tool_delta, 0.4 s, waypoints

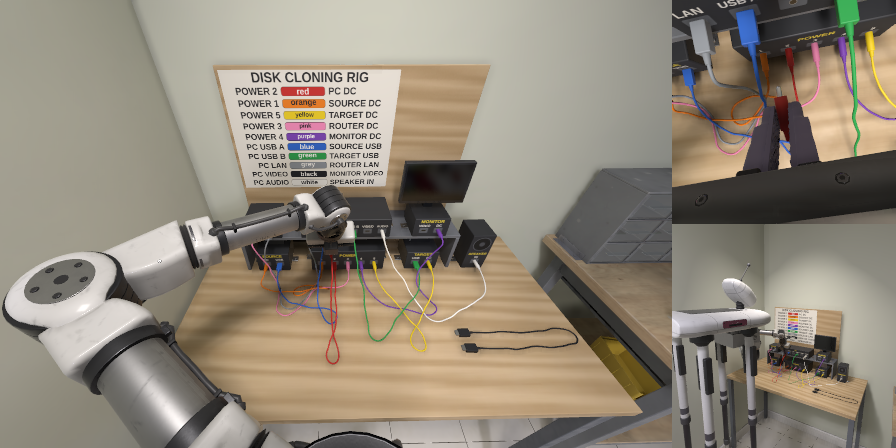R -15 475 497, -1 91 41, 100 -1 6, 10. Base. Camera 672, 0 61 79, 100 0 0

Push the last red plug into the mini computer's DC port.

R546527532498500503490 B500501500
